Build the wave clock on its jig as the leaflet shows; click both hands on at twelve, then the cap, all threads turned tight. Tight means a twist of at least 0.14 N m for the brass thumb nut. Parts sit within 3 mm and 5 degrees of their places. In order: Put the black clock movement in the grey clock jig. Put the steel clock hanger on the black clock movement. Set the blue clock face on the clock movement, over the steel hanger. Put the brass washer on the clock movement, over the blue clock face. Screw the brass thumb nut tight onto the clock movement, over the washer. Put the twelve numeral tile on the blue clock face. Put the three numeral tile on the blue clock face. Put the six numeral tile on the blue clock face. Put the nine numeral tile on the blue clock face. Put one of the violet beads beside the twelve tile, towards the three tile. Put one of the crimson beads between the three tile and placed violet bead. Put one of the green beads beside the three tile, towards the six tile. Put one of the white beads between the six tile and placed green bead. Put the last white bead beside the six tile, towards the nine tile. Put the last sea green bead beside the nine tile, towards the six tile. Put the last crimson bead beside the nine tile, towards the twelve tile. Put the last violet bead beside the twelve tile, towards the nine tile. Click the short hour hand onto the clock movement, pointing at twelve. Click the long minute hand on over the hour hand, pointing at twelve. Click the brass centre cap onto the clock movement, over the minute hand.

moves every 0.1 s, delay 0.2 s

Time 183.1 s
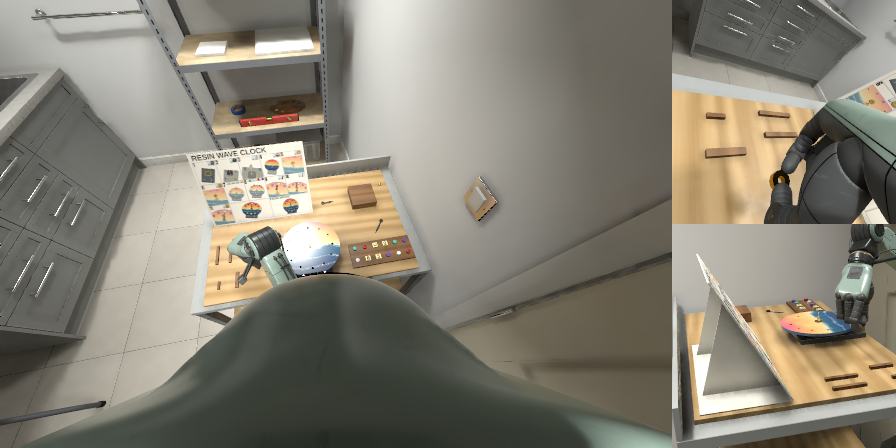C558 R426691327500600500414500551005t522538629i524571631m508554576r486551568e496667249

Re504481494
Re503481495
Re503481495
Re503481496
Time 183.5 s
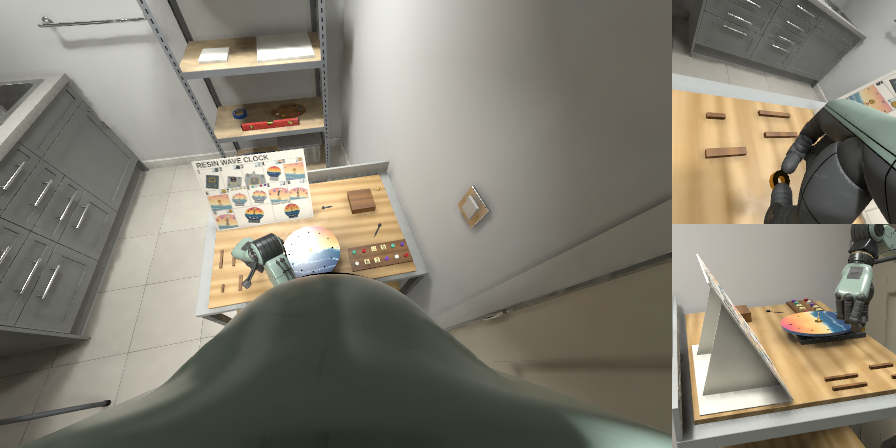C558 R426700327500600500414500551005t522538629i524571631m508554576r486551568e498667247

Re502481496
Re502481497
Re502481497
Re501481498
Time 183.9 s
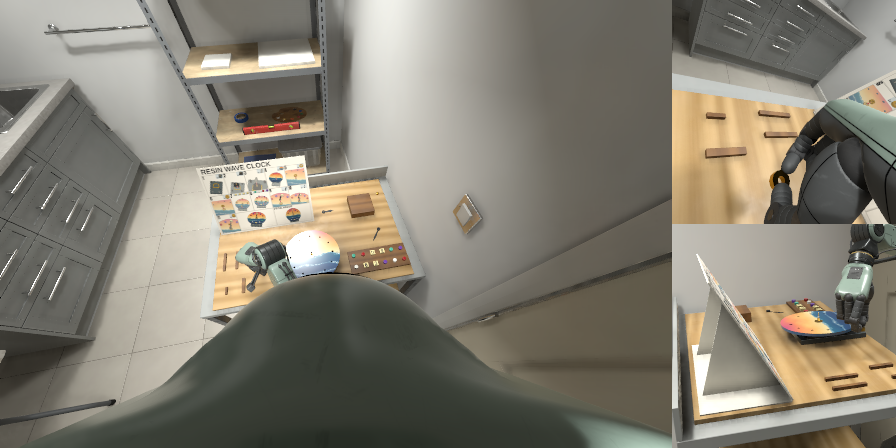C558 R426709327500600500414500551005t522538629i524571631m508554576r486551568e499667245

R500499500e501481498
Re501481498
Re501485499
Re500490499
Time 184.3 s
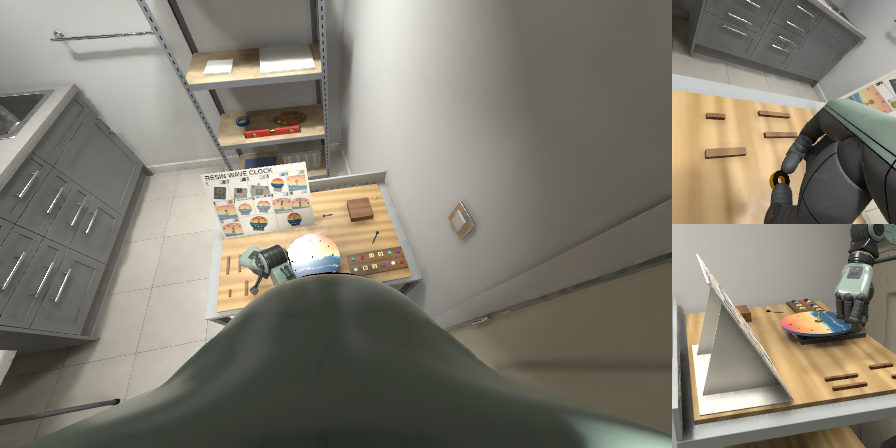C558 R426717327500600500414500551005t522538629i524571631m508554576r486551568e500667244

Re500493500
hold
R500499500
hold
